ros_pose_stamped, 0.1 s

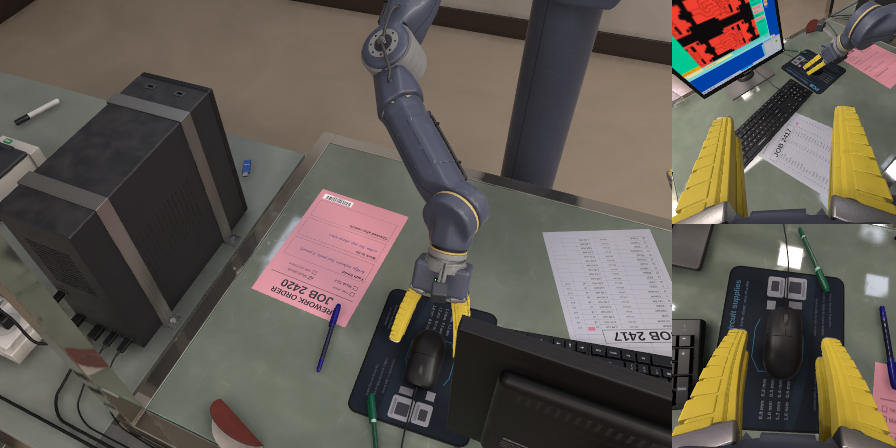R 788 102 37, 58 14 -80, 24 -97 0, 87. L 502 395 272, 75 -34 -56, -42 -91 -1, 110. Camera 1237 316 939, -50 -43 -76, -57 82 -8
right_pose: {position: {x: 0.7884, y: 0.1024, z: 0.0372}, orientation: {x: -0.943, y: -0.115, z: -0.310, w: 0.037}}
right_gripper: {position: 0.0868}
left_pose: {position: {x: 0.5022, y: 0.3948, z: 0.2722}, orientation: {x: 0.863, y: -0.191, z: 0.457, w: 0.096}}
left_gripper: {position: 0.1101}

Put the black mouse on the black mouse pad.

right_pose: {position: {x: 0.7661, y: 0.0964, z: 0.0751}, orientation: {x: -0.943, y: -0.115, z: -0.309, w: 0.038}}
right_gripper: {position: 0.0862}
